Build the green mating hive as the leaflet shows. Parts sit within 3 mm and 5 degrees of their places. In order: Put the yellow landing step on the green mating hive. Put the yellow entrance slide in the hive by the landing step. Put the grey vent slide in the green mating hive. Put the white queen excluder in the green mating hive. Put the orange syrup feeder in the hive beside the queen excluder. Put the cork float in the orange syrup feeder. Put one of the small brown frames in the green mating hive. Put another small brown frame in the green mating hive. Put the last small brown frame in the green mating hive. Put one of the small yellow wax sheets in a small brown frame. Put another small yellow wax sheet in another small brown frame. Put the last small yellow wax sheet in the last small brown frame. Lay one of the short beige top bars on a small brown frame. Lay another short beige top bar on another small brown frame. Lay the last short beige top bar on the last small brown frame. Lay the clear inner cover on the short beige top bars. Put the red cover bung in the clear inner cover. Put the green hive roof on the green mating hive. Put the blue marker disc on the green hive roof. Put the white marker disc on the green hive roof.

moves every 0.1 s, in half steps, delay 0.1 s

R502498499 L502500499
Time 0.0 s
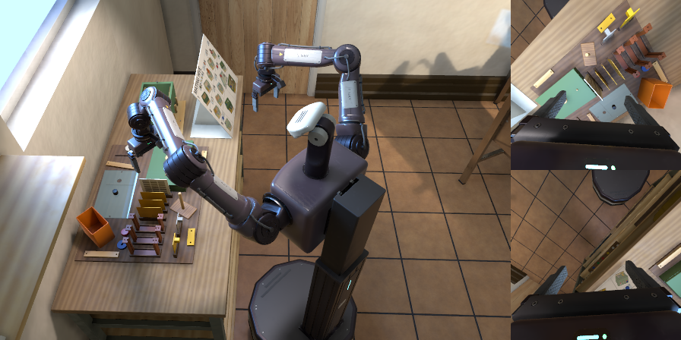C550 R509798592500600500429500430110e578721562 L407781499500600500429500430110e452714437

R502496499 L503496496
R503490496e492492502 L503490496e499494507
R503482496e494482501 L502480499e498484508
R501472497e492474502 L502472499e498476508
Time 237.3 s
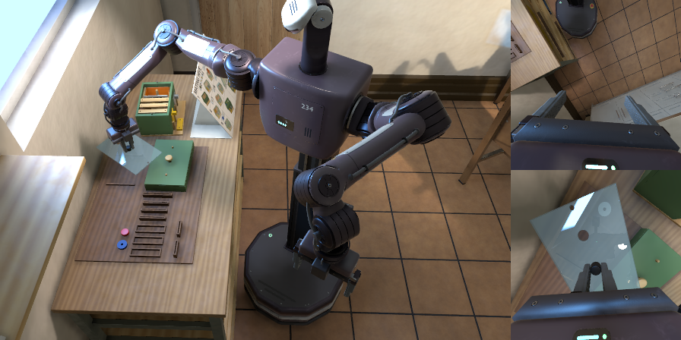C550 R371813546497600502574501568019e431702573 L534714358500600500585500447110e585647415

R515482551500458500500
R513482549500458500500
R511482551500460498500
R511482553500460498500
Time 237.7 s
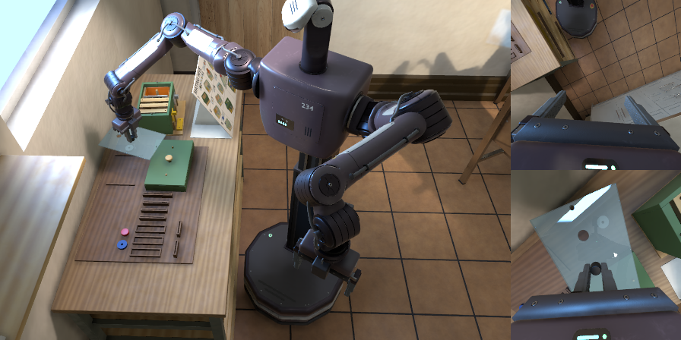C550 R374810556497600501552501585019e435700577 L534714358500600500585500447110e585647415

R513484555500460500500
R515488553500460500500
R513488549500460500500e513492511
R511490547500460500500e508494506
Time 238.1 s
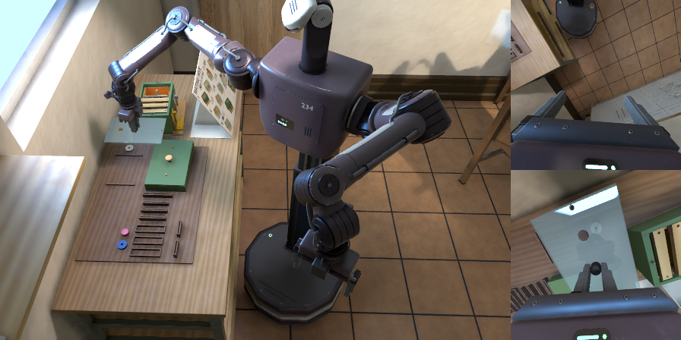C550 R376808567498600500524500597019e439696581 L534714358500600500585500447110e584648415

R511492545500460500500e506494504
R511494547500460500500
R511496549500460500500
R513496551500460500500
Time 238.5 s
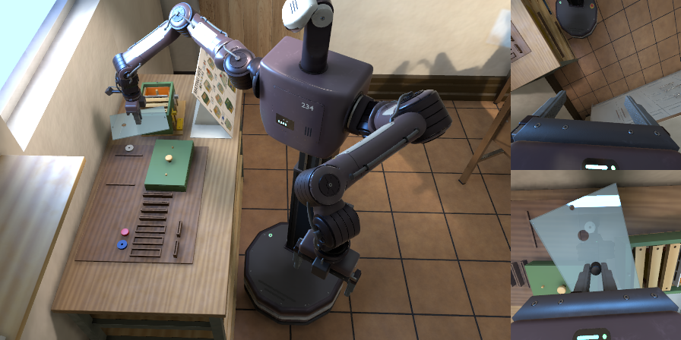C550 R378806579498600499489500599019e441694583 L534714358500600500585500447110e584648415

R513496551502458500500
R513494551502458500500
R513494549500460500500
R513496549500460500500
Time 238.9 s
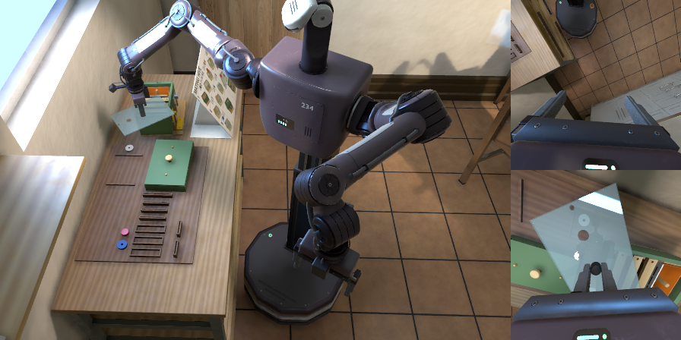C550 R379806588499600500462500592019e442691583 L534714358500600500585500447110e584648415

R511496551502460500500
R511496551502460500500
R511494551500460500500
R513496551500460500500e496504498
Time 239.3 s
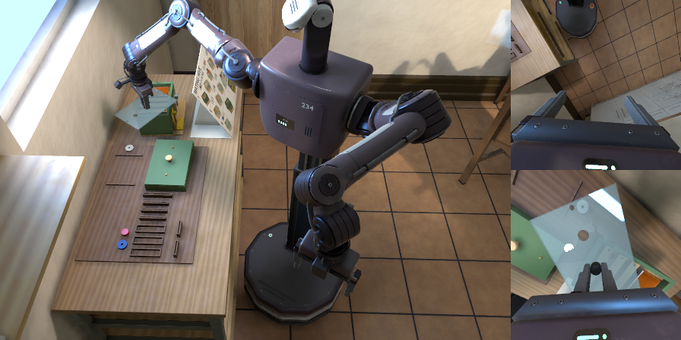C550 R382806600499600500433500574019e441689582 L534714358500600500585500447110e584648415

R513496549500460500500
R513494549500460500500
R513494549502460500500
R511496545502462500500
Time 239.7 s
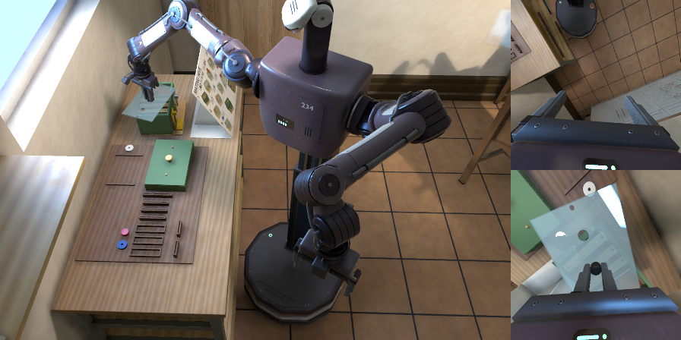C550 R384805611500600500413500550019e440689581 L534714358500600500585500447110e584648415

R511496541502468500500
R510496535500474500500
R508496527500480500500
R505496518500486500500
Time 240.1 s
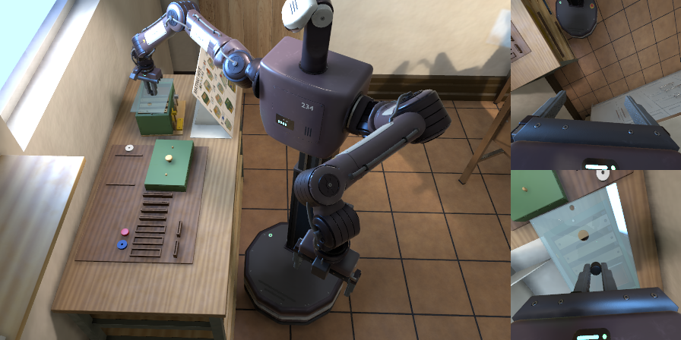C550 R385805619500600500405500530019e440690581 L534714358500600500585500447110e584648415

R505496512500490500500
hold
hold
hold
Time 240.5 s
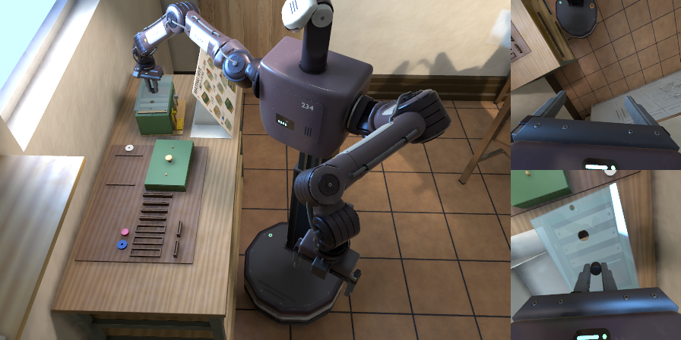C550 R386805622500600500402500522019e439691581 L534714358500600500585500447110e584648415

hold
hold
R502498500
hold
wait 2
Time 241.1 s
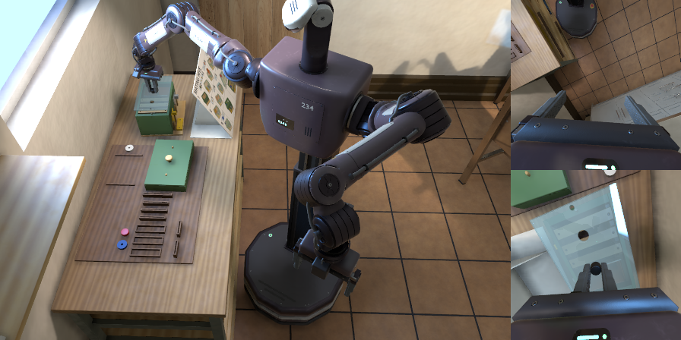C550 R385805622500600500403500522019e439691581 L534714358500600500585500447110e584648415

R502510500
R502522502502498500500
R502524502
R502520502
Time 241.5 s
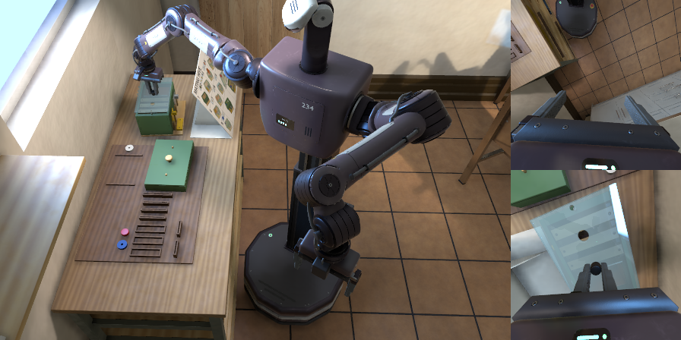C550 R385809622500600501402500522019e438693580 L534714358500600500585500447110e584648415

R504518500
R504514500
R504506502
hold
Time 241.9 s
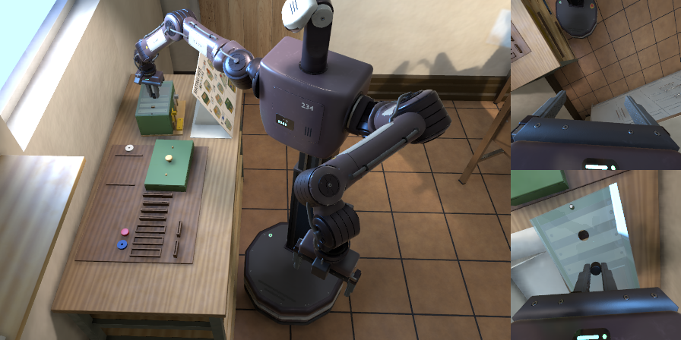C550 R385813622500600501402500522019e437697579 L535714358500600500585500447110e584648415

hold
hold
R502502500500500500511
hold
hold
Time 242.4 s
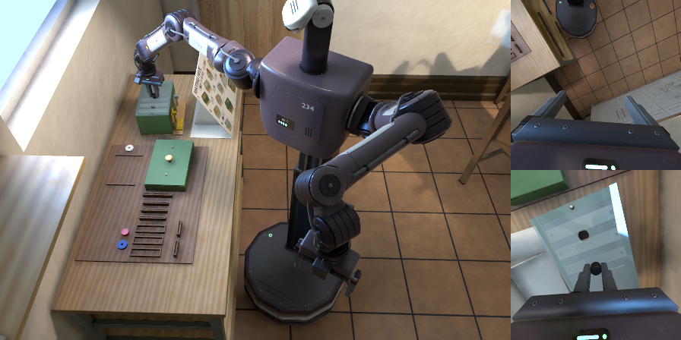C550 R385813622500600501402500522019e437697579 L535714358500600500585500447110e584648415

hold
hold
hold
hold
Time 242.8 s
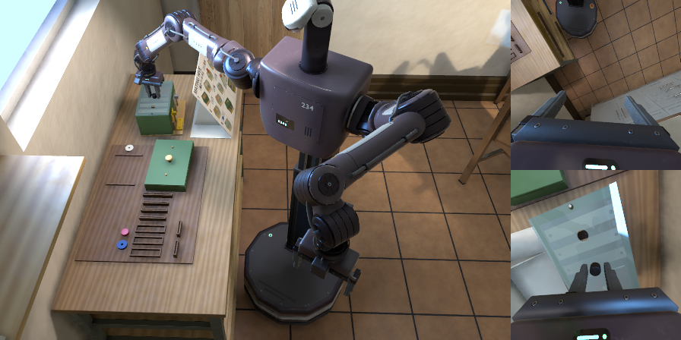C550 R385813622500600501402500522030e437697579 L534714358500600500584500446110e584648415

R504496500
hold
hold
hold
R504476500
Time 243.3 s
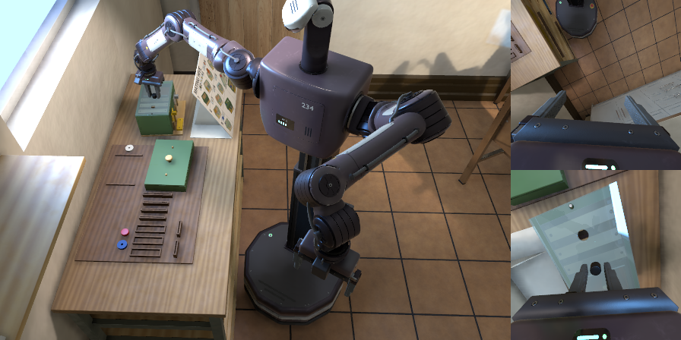C550 R385813622500600501402500522030e437697579 L534714358500600500585500447110e584648415

R504454498500502502500
R505448484500508502500
R502458462498514500500e514464505
R499480446500524500500e510476503
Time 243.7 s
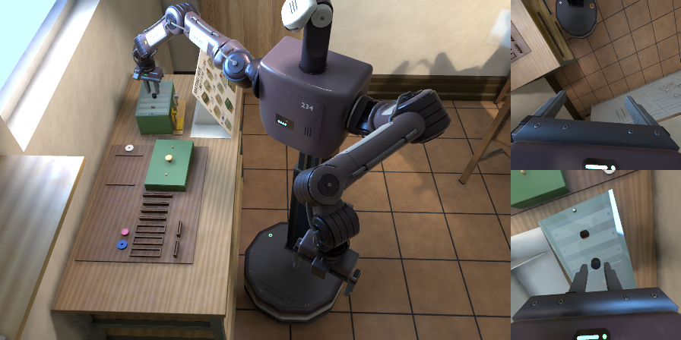C550 R385805620500600501403499526030e440688581 L534714358500600500584500447110e584648415

R498500438500532500500e504492502
R496512432500534500500e502500502
R497514426500536500503e502502502
R499514424498536500500e500506502
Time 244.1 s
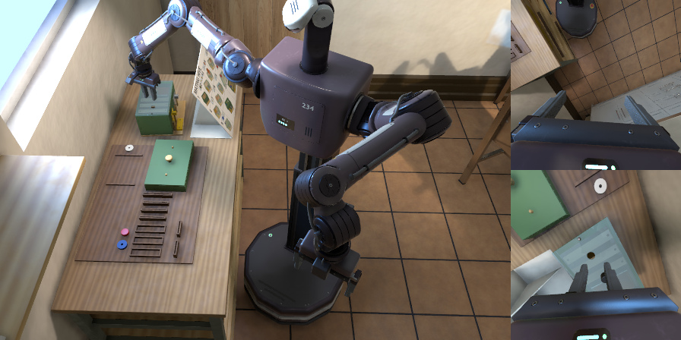C550 R384805607500600501410499544030e441687581 L534714358500600500585500447110e584648415

R499512426498536500500e500510502
R501512426500536500500
R499512424500536500500
R497514424500536500500
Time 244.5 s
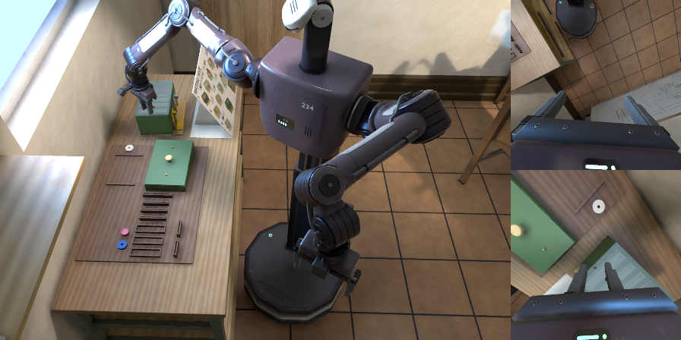C550 R383808588500600501429500570033e441689582 L535714358500600500585500447110e584648415

R497514424500536500500
R497514424500536500500
R499514426500536500500
R499512424500536502500
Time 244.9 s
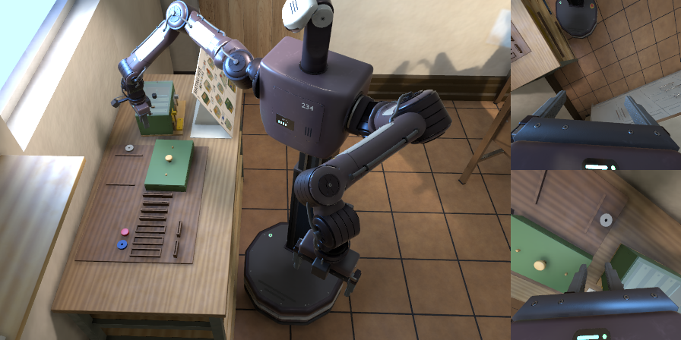C550 R382811574501600501447500585033e439692580 L534714358500600500585500447110e584648415

R501512424500536500503
R499512426498536500500e479528483
R499514424498536500500
R499512424500536500500
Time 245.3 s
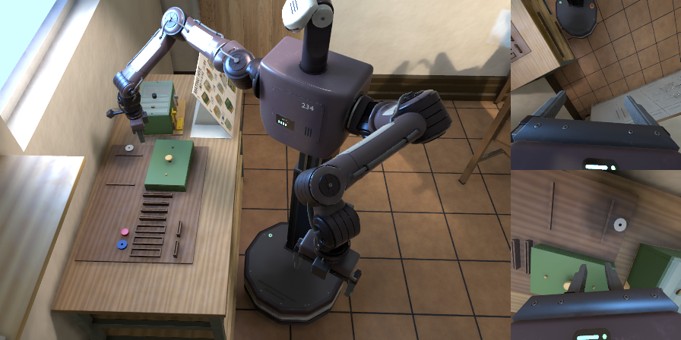C550 R381815557501600500473500596033e435696577 L535714358500600500585500447110e584648415

R499512424500538500500
R497512426500538502500
R499514426500536502500
R499512426500536500500
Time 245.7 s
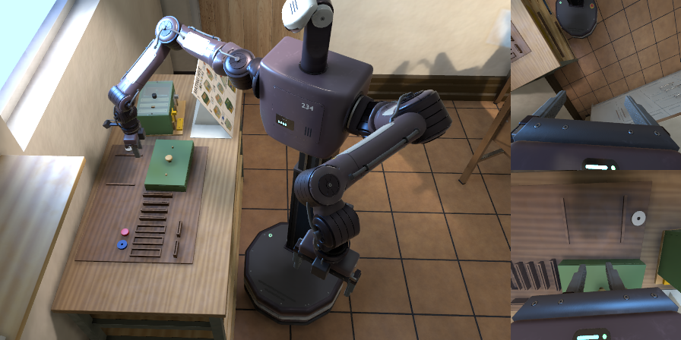C550 R380818538500600500504500600036e428702570 L534714358500600500585500447110e584647415

R497512426500536500500
R497512424500536500503
R499512424500536500500
R499512426500536500500
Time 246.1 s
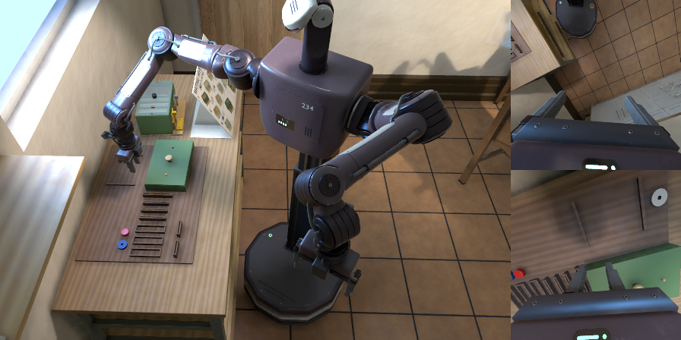C550 R379821521501600500531500595036e422707560 L534714358500600500585500447110e585647415

R499514426500536502500
R499512426500536502500
R499512426500536500500
R499512424500536500500
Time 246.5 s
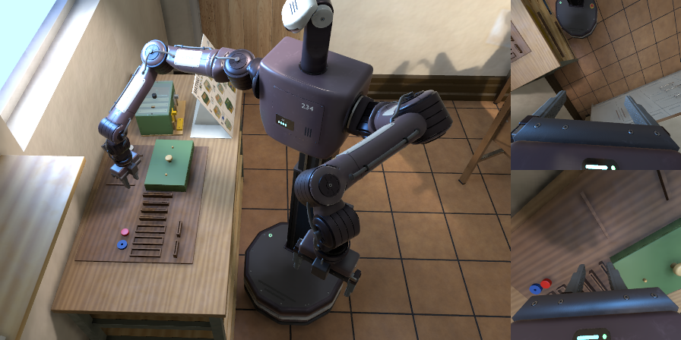C550 R378824507500600500553500585039e419710551 L534714358500600500585500447110e585647415

R499512424500536500500e486522429
R499512426500536502500
R497512424500536502503
R500512428500536500500
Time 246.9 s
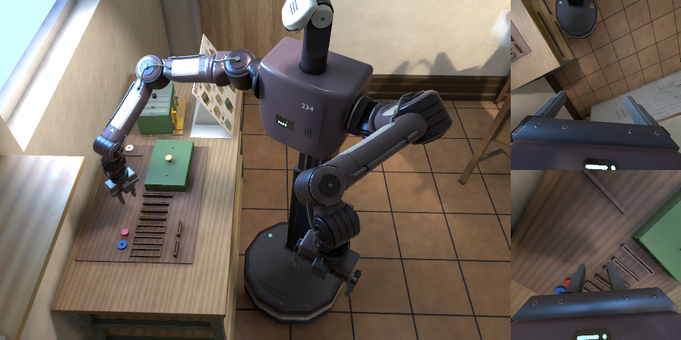C550 R377828488500600500576500565039e416717534 L534714358500600500585500447110e585647415

R500512428498536500500
R498512434500532502500
R498508440500528502500
R501504456500522500500
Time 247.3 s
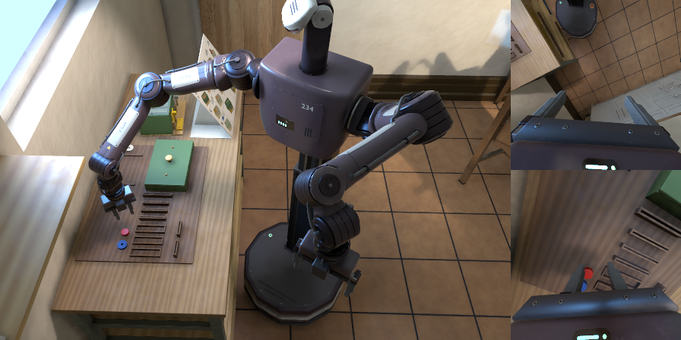C550 R376831474500600500589500545042e417721523 L534714358500600500585500447110e585647415

R502502470500516500500
R501502476500512502500
R503502480500510502500
R505500488500506500500
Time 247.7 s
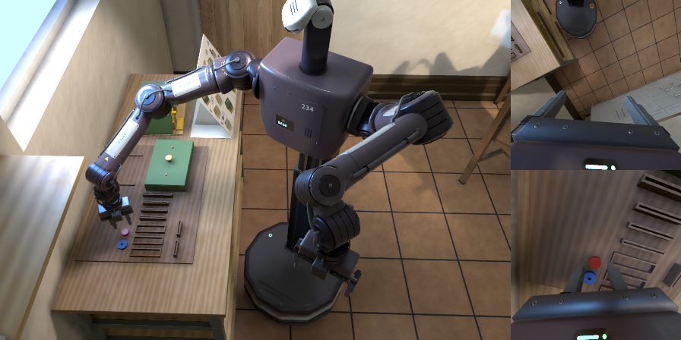C550 R376832465500600500595500532042e419725513 L534714358500600500585500447110e585647415

hold
R502496502
hold
R504500502
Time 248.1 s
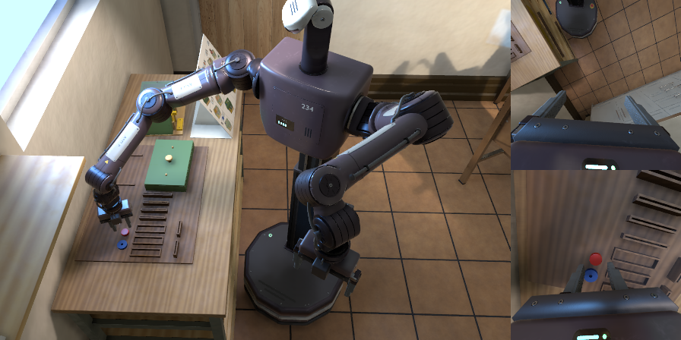C550 R375833464500600500595500530042e419725512 L534714358500600500585500447110e585647415

R504512502
R504526502
R504532502
R504532502
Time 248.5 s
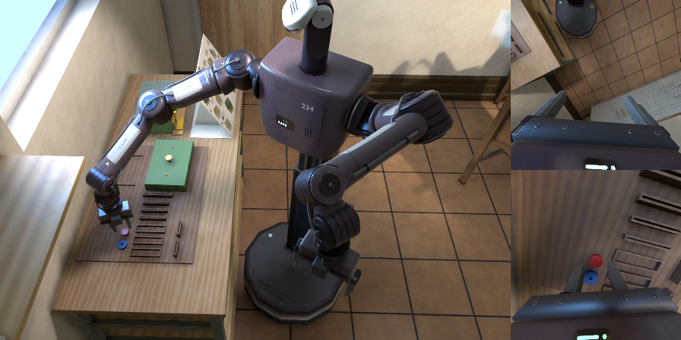C550 R375836464500600500595500530042e420727510 L534714358500600500585500447110e585647415

R504528502
R506522502
R506510502
hold
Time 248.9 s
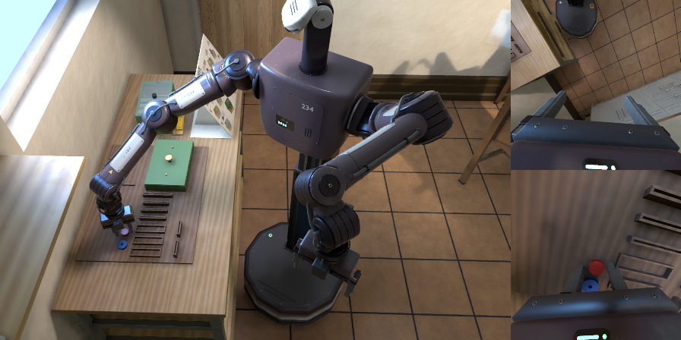C550 R375843464500600500595500530042e424732504 L534714358500600500585500447110e585647415

hold
R504496502500500502477
hold
hold
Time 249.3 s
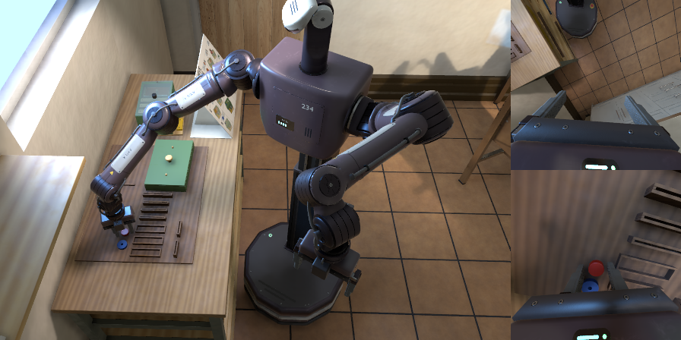C550 R375843464500600500595500530042e424732504 L534714358500600500585500447110e585647415

hold
hold
hold
hold
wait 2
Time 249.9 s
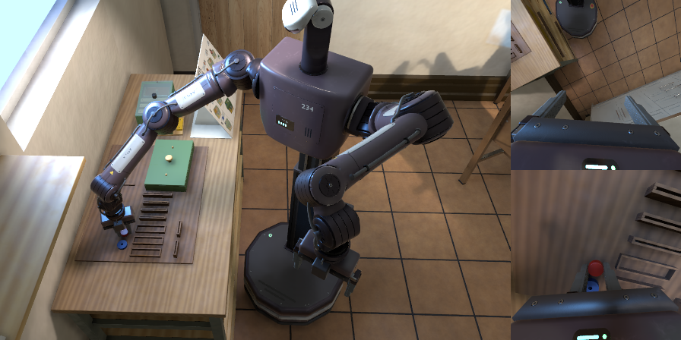C550 R375843464499600500595501530028e424732505 L534714358500600500585500447110e585647415

hold
R506496504
hold
R506496504
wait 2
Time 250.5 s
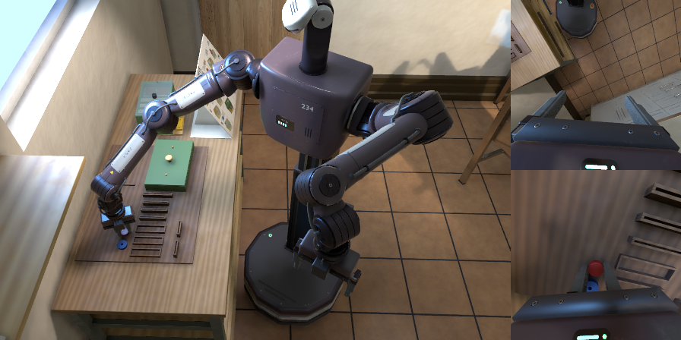C550 R375843464499600500595501530028e424732505 L534714358500600500585500447110e585647415

R506474504
R505452510
R507444541500496498500
R510450573500492498500
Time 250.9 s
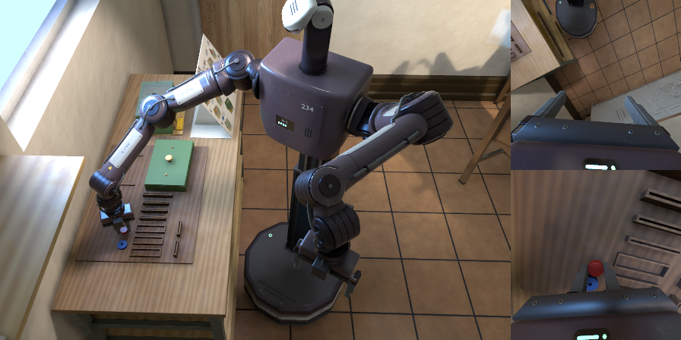C550 R376837466499600500595501531028e419726515 L534714357500600500585500447110e585647415

R510460597500490500500e480456597
R512470605500490500500
R511474607498488500500
R512476605500488498500
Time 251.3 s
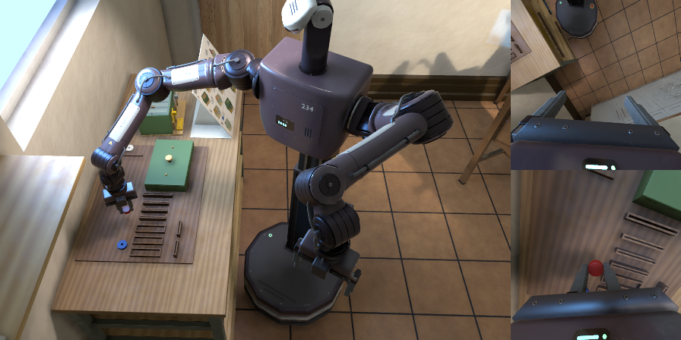C550 R377829487499600500593501538028e417717538 L534714358500600500585500447110e585647415

R512476603500488498500
R512476605500490500500
R511474607500490500500
R509474607500488500500
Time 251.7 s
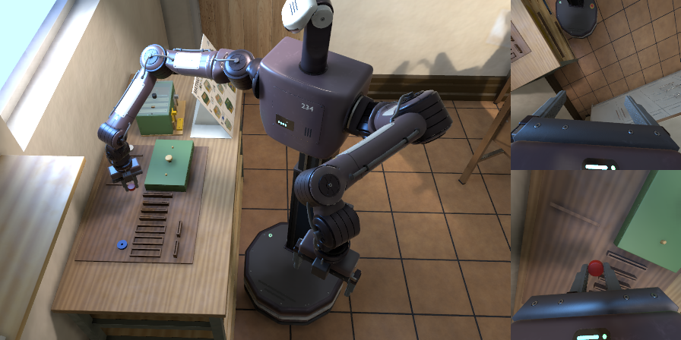C550 R379825507500600500590500545028e419711552 L534714358500600500585500447110e585647415

R511476607500488500500
R511476605500490500500
R510474605500490500500
R510474603500488500500
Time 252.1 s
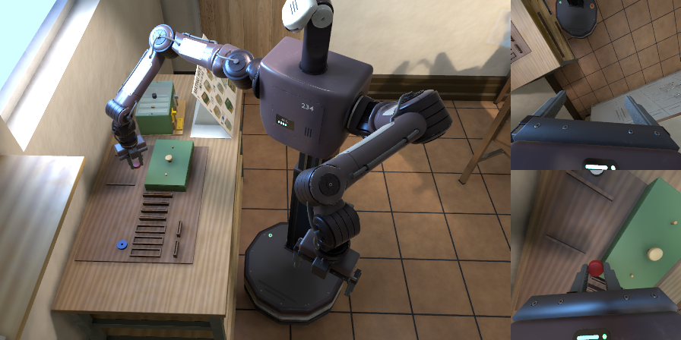C550 R381820530500600500585500552028e426703567 L534714358500600500585500447110e585647415

R512476605500488500500e535474544
R512476605500490500500e536478540
R510474605500490500500e532470530
R509474607502488500500e529470524
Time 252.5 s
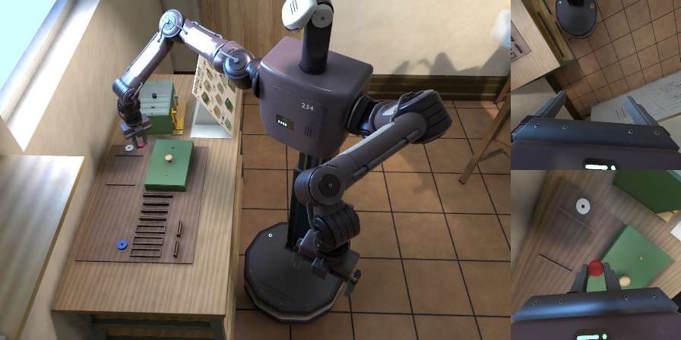C550 R382815553500600499581500559028e435696577 L534714358500600500585500447110e585647415

R510474605502488500500
R510476603500490500500
R511478607500488500500
R512478605500488502500
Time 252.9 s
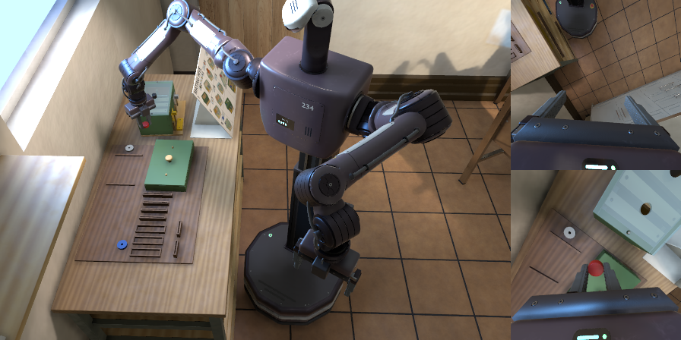C550 R384810576500600500575500566028e441689582 L534714358500600500585500447110e584647415

R510480597500490502500
R509484587500492500500
R508486573500492500500
R507490557502494500500
